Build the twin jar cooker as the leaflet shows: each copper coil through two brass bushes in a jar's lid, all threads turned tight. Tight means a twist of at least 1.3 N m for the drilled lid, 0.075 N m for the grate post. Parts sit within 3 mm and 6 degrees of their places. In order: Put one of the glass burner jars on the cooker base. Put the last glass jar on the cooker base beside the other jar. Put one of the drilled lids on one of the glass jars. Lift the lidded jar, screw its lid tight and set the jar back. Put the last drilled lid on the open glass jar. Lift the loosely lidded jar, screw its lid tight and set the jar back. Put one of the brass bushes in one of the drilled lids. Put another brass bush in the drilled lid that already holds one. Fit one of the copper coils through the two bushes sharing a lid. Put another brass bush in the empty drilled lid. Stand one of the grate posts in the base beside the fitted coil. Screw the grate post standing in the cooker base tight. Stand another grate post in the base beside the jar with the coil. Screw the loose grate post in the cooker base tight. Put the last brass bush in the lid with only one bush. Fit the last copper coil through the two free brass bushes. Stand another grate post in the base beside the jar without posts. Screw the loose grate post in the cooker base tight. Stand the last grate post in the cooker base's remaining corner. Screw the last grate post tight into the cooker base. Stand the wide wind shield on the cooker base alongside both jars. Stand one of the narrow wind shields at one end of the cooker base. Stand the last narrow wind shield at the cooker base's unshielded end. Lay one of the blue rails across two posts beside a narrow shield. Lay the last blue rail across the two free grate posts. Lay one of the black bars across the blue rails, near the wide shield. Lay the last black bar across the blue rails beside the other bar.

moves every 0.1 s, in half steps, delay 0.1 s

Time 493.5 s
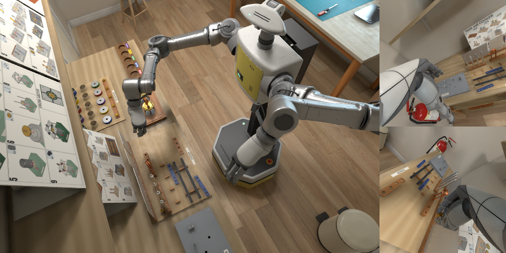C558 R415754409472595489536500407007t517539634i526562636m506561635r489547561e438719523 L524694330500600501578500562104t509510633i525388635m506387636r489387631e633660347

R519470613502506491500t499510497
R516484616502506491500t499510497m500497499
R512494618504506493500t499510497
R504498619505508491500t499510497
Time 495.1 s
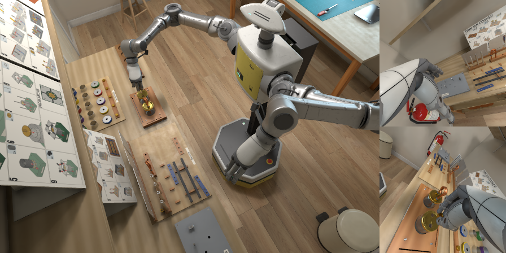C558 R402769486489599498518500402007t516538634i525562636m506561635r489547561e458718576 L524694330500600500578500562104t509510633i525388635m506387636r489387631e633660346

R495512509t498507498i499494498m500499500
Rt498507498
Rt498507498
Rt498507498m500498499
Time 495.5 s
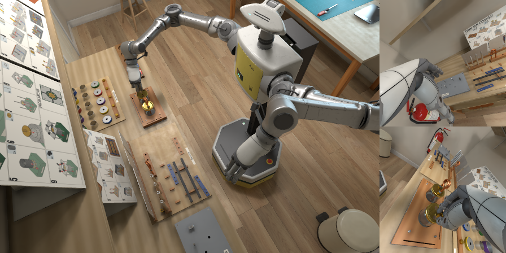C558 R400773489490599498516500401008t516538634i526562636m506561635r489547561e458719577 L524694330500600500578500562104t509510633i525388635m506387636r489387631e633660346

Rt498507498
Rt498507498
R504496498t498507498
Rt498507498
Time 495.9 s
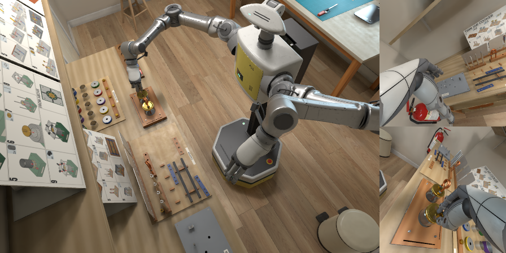C558 R400773489490599498516500401007t516538634i526562636m506561635r489547561e458719577 L524694330500600500578500562104t509510633i525388635m506387636r489387631e633660346

R503498500t498507498
Rt498507498
Rt498507498
Rt498507498
R504506501t498507498
R504512501t498507498
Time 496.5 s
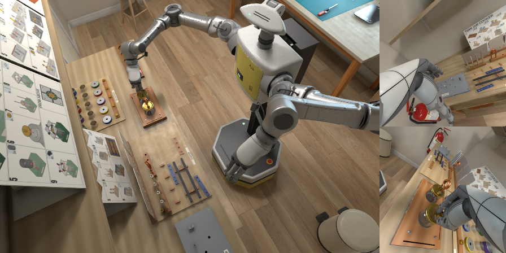C558 R400773489490599498516500401007t516538634i526562636m506561635r489547561e458719577 L524694330500600500578500562104t509510633i525388635m506387636r489387631e633660346

R504516501t498507498
R502516501t498507498
R502512501t498507498
R502508501t497507498
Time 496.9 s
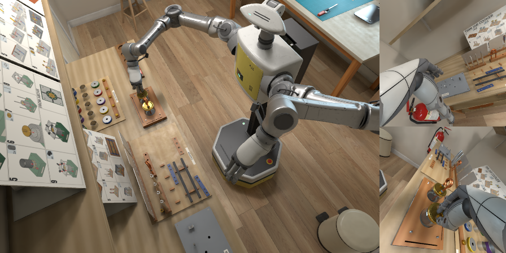C558 R400777489490599498516500401007t516538634i526562636m506561635r489547561e458720577 L524694330500600500578500562104t509510633i525388635m506387636r489387631e633660346

R500502500t497507498
Rt497507498
R503498500t497507498
Rt497507498
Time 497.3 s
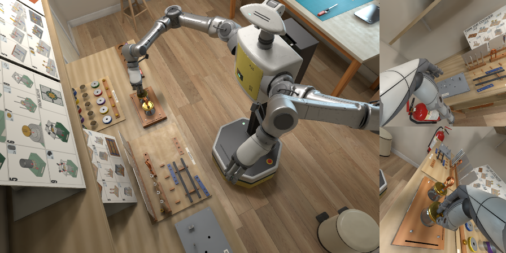C558 R400778489490599498516500401008t516538634i526562636m506561635r489547561e458721577 L524694330500600500578500562104t509510633i525388635m506387636r489387631e633660346

R504498501t497507498
R503498503t497507498
Rt497507498
R500498503t497507498
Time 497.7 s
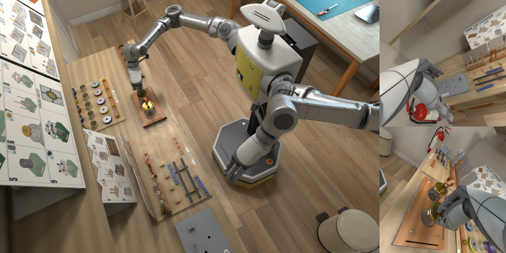C558 R400778489489599498516500401008t516538634i526561636m506561635r489547561e459721577 L524694330500600500578500562104t509510633i525388635m506387636r489387631e633660346

R500500500t497507498
R500500497t497507498
Rt497507498
R506498500t497507498
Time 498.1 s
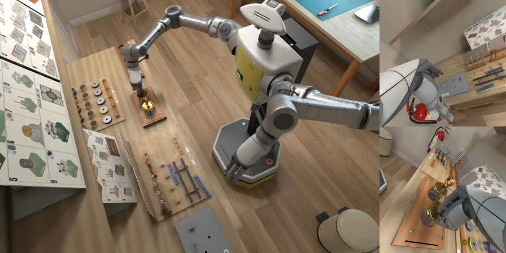C558 R400778488490599498516500401008t516538634i526561636m506561635r489547561e458721576 L524694330500600500578500562104t509510633i525388635m506387636r489387631e633660346

R506498502t497507498
R503498505t497507498
R499498504t497507498
Rt497507498
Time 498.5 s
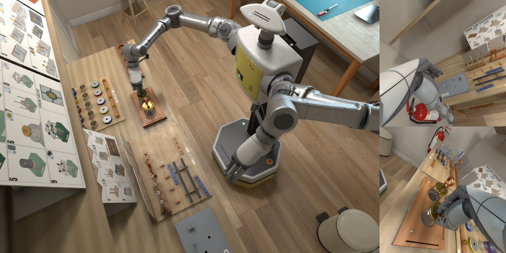C558 R400778489489599498516500401008t516538634i526561636m506561635r489547561e459721577 L524694330500600500578500562104t509510633i525388635m506387636r489387631e633660346

R500500500t497507498
R501500498t497507498
R503502500t497507498
R503502500t497507498
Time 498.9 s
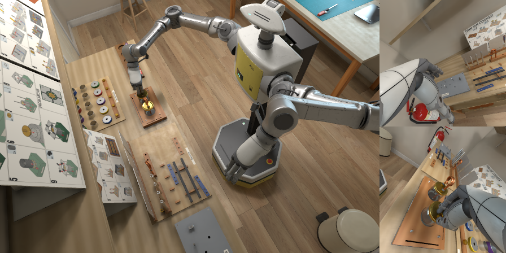C558 R400778489490599498516500401008t516538634i526561636m506561635r489547561e458721577 L524694330500600500578500562104t509510633i525388635m506387636r489387631e633660346

Rt497507498
Rt497509497
Rt497510497i499494498m500498499
Rt497511497i499493498m500497499
Rt498508497i499495498m500498499
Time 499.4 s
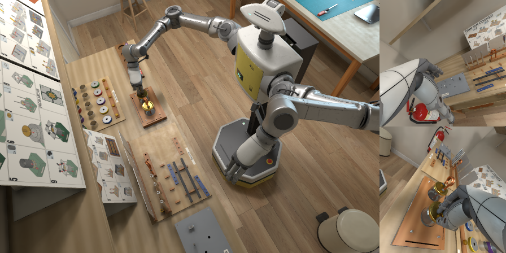C558 R400778489489599498516500401007t516538634i526561635m506561635r489547561e458722577 L524694330500600500578500562104t509510633i525388635m506387636r489387631e633660346

Rt499503499i499498499m500499500
Rt500499500i500501500m500501500
Ri500501500
Ri500502500m500502500
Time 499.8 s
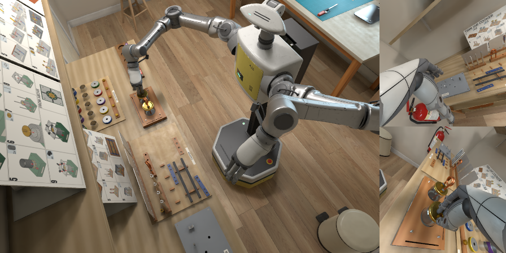C558 R400778489490599498516500401009t516536634i526561635m506561635r489547561e458722577 L524694330500600500578500562104t509510633i525388635m506387636r489387631e633660346

Rt500499500
Rt500497500i500504501m500504500
Rt499493500i500510501m500508500r500499503
Rt499493500i500512501r500499506
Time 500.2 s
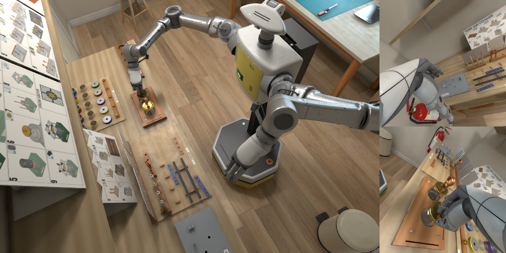C558 R400779489490599498516500401012t516534634i525562635m506564635r489547561e458722577 L524694330500600500578500562104t509510633i525388635m506387636r489387631e633660346

Rt500497500i500512500r500499506
Rt500501500i500509500r500499505
Rr500498504
Ri501504501r500498504
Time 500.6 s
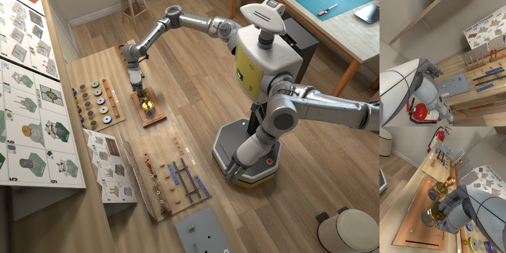C558 R400779489490599498516500401026t515530634i525573635m506571635r489545568e458722577 L524694330500600500578500562104t509510633i525388635m506387636r489387631e633660346

Ri501502501
Ri501501501r500500501
R503490500
R502478501i501500501
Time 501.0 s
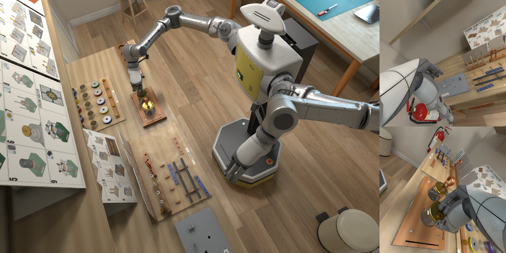C558 R400778489490599498516500401026t515530634i526575635m506571635r489543571e458721577 L524694330500600500578500562104t509510633i525388635m506387636r489387631e633660346

R499458502i500498500
R497446500i500496500
R496446499
R497458500
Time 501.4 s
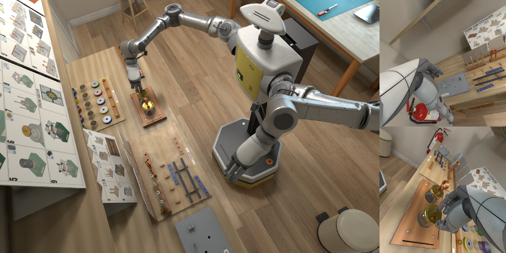C558 R400770489489599498517500401025t515530634i526572636m506571635r489543571e458719577 L524694330500600500578500562104t509510633i525388635m506387636r489387631e633660346

R500476500
hold
R502498501
hold
hold
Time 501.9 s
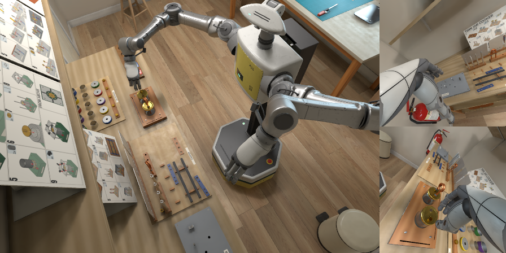C558 R399766489490599498516500401024t515530634i526571636m506571635r489543571e458717576 L524694330500600500578500562104t509510633i525388635m506387636r489387631e633660346

hold
Rt500499500i500502500m500499500
Rt498491501i498512502m499491494
Rt496476502i497526502m499478474
Rt495467500i495531500m500478456
Rt496471497i495526497m501489461
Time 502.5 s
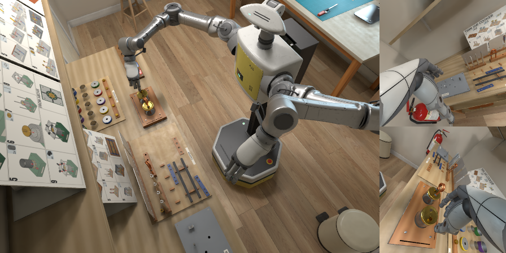C558 R399766489490599498516500401050t511507637i523597638m506548606r489543571e458717576 L524694330500600500578500562104t509510633i525388635m506387636r489387631e633660346

Rt498483496i494515496m501500476
Rt499493498m501501489
Ri497502499
Ri499503499
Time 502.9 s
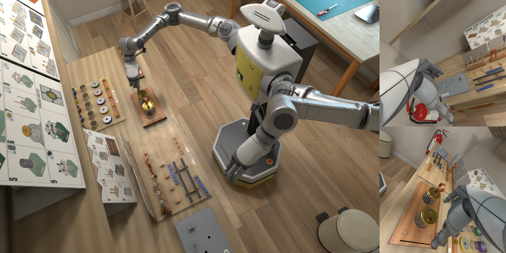C558 R399766489490599498516500401072t509490633i517609635m507547581r489543571e458717576 L524694330500600500578500562104t509510633i525388635m506387636r489387631e633660346

R502486501t501506501i499498500
R502466501t502510501i500493501
R503450500t502511500i500490500
R503450500t502510500i500490500
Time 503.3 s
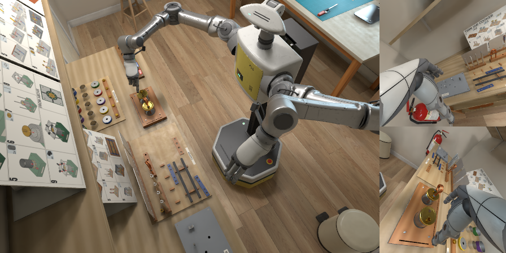C558 R399762489489599498516500401062t510498634i516604636m507547581r489543571e458715576 L524694330500600500578500562104t509510633i525388635m506387636r489387631e633660346

R503464500t502510500i500491500e497480497
R502482501t502510500i500490500
Rt502510500i500490500
Rt502510500i500490500
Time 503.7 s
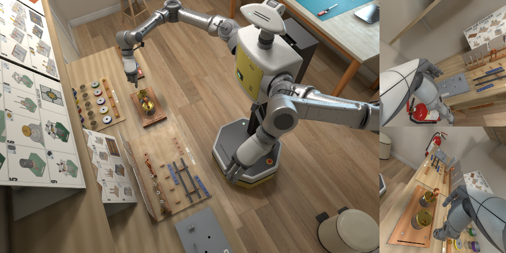C558 R399756489489599498516500401042t512511634i516591636m507547581r489543571e457711576 L524694330500600500578500562104t509510633i525388635m506387636r489387631e633660346

Rt502510500i500490500
Rt501508500i500489500
Rt501507500i500489500 B500502503
Rt501507500i500495500 B500508515
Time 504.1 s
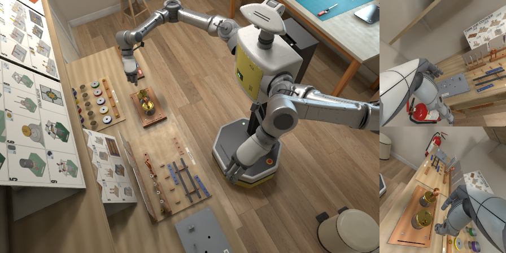C558 R399756489490599498516500401024t514522634i516578636m507547581r489543571e457711576 L524694330500600500578500562104t509510633i525388635m506387636r489387631e633660346

Rt500498500i500498500 B500518532
Rt500503499i501493498m500500498r500500499 L507502493500500500500 B500528549
Rt500501500i500498500m499500500r500500501 B500535560
R507494490t501504500r500500501 B500537564
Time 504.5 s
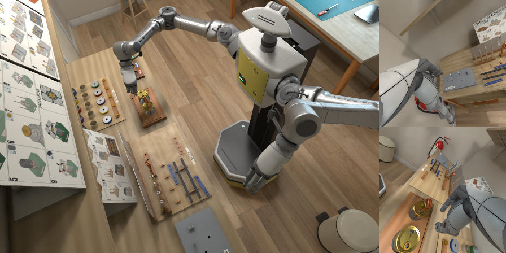C558 R401757463490599497527499404017t515526634i517570635m507547579r489543571e452711560 L542694318500600500571500570104t509510633i525388635m506387636r489387631e646660345

Rt500503501m500500501 B500534560
Rt500503500i500496499r500500499 B500527549
Rt500499500i500499500 B500518532
Rt500501500
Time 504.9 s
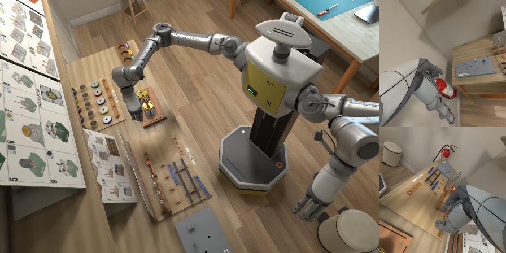C558 R413756421490599496542501409013t515529634i517570635m507547580r489543571e445711522 L575695301499600500559500581104t509510633i525388635m506387636r489387631e675660347

hold
Rt500501500r500500501
hold
hold
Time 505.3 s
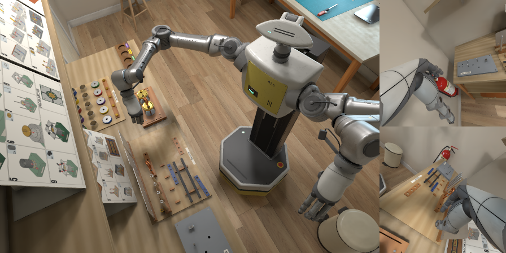C558 R412757421491599495542500409013t515530634i517571636m507547580r489543571e445712521 L575694302500600500559500581104t509510633i525388635m506387636r489387631e676660346

hold
hold
hold
hold
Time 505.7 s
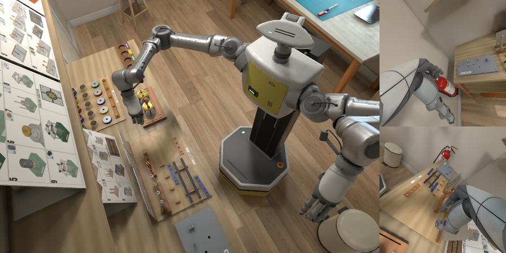C558 R412756421490599496542500409013t515530634i517571636m507547580r489543572e445711521 L575694301500600500559500581104t509510633i525388635m506387636r489387631e676660346

hold
R507484486500502500500
R513466469500504500500
R519446449500508500500
